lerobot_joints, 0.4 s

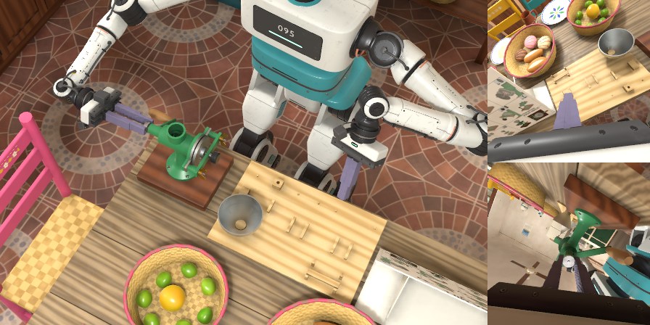R joints 53 52 -62 57 -18 95 55, 480 -232 165, -11 99 0, -93 -10 -36, 27. L joints 45 76 -24 144 -107 101 41, 386 323 202, 49 10 -87, -21 -95 -22, 0. Torso joints 315. Base. Camera 1127 524 1664, -41 -27 -87, -55 84 -1
{"right_j1.pos": 52.6, "right_j2.pos": 52.1, "right_j3.pos": -61.8, "right_j4.pos": 56.6, "right_j5.pos": -18.2, "right_j6.pos": 95.0, "right_j7.pos": 55.0, "right_grip.pos": 21, "left_j1.pos": 45.1, "left_j2.pos": 76.1, "left_j3.pos": -23.5, "left_j4.pos": 143.9, "left_j5.pos": -106.8, "left_j6.pos": 101.2, "left_j7.pos": 40.5, "left_grip.pos": 0, "t1.pos": 315.4, "forward.pos": 0.0, "left.pos": 0.0, "turn_left.pos": 0.0}

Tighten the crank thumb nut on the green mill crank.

{"right_j1.pos": 53.3, "right_j2.pos": 52.3, "right_j3.pos": -63.4, "right_j4.pos": 56.6, "right_j5.pos": -17.4, "right_j6.pos": 94.8, "right_j7.pos": 62.8, "right_grip.pos": 0, "left_j1.pos": 45.1, "left_j2.pos": 76.1, "left_j3.pos": -23.5, "left_j4.pos": 143.9, "left_j5.pos": -106.8, "left_j6.pos": 101.2, "left_j7.pos": 40.5, "left_grip.pos": 0, "t1.pos": 315.3, "forward.pos": 0.0, "left.pos": 0.0, "turn_left.pos": 0.0}
